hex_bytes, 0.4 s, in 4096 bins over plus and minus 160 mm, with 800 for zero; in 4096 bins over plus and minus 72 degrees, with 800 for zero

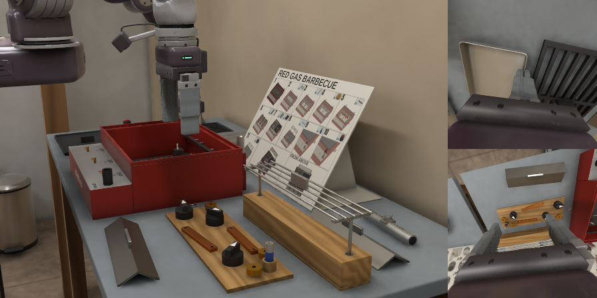R -77 183 841, 0 100 0, -39 0 92, 94. L -118 417 1665, -1 100 -1, -39 0 92, 2. Base. Camera 439, 0 27 96, 100 2 0

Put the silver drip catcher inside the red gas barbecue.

80080080080080080000083A7A54CE7FC8037AFFFF800800800
